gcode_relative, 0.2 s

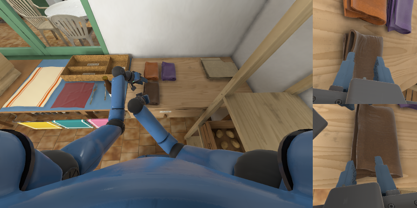R 522 80 886, 71 -9 -70, 15 -95 28, 36. L 675 96 882, 38 -56 -74, -10 -81 57, 36. Base. Head 0 58. Camera 100 0 1483, 53 0 -85, 0 -100 0

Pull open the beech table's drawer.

T1 G91 G1 X0.2 Y0.1 Z7.5
T2 G91 G1 X0.2 Y0.1 Z7.3
